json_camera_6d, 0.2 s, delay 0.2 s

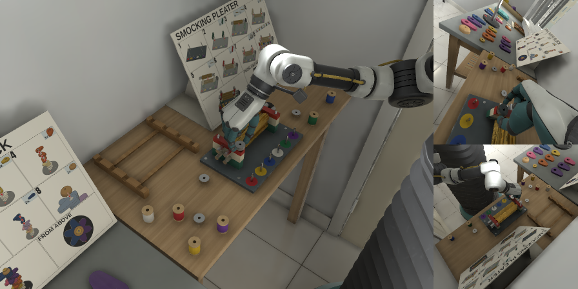R 58 -2 976, -4 70 71, -79 42 -45, 16, tips 14 25 124, 16 66 125, 7 45 70, -10 41 62, -21 40 56. Base. Camera 789, 3 -70 -71
{"arm": {"position": [0.058, -0.002, 0.976], "rotation": [0.614, 0.576, -0.540, -0.789, 0.416, -0.452], "gripper": 0.016, "thumb": [0.014, 0.025, 0.124], "index": [0.016, 0.066, 0.125], "middle": [0.007, 0.045, 0.070], "ring": [-0.010, 0.041, 0.062], "little": [-0.021, 0.040, 0.056]}, "base": [0.000, 0.000, 0.000]}

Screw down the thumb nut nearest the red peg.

{"arm": {"position": [0.058, -0.002, 0.976], "rotation": [0.614, 0.576, -0.540, -0.789, 0.417, -0.452], "gripper": 0.007, "thumb": [-0.003, 0.032, 0.124], "index": [0.032, 0.060, 0.125], "middle": [0.007, 0.045, 0.069], "ring": [-0.010, 0.041, 0.061], "little": [-0.021, 0.040, 0.056]}, "base": [0.000, 0.000, 0.000]}
